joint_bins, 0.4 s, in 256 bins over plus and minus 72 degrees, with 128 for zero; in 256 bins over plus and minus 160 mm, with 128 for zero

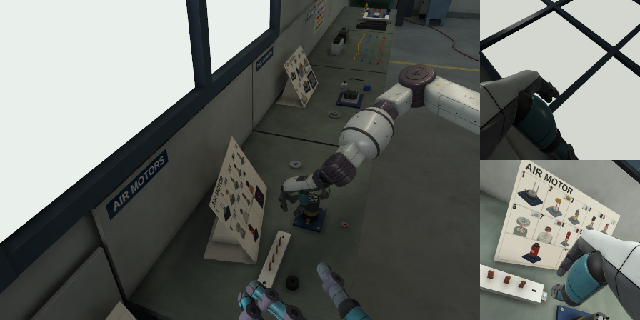R joints 110 47 -113 114 40 -66 97, 711 -160 147, 9 2 -100, 98 -18 8, 8, tips 21 38 153, 23 79 155, 9 54 93. L joints 30 26 37 134 48 -49 70, 570 455 601, 79 -59 17, -50 -78 -39, 119, tips 21 13 152, 30 -130 154, 6 -130 154. Torso joints 532. Base. Camera 525 738 1003, 32 -75 -58, -93 -37 -2

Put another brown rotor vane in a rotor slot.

124 116 129 120 127 124 133 19 128 128 128 128 128 128 128 128 128 128 128 128 128 128 128 128 255 128 128 128 128 128 128 128 128 128 128 128 128 128
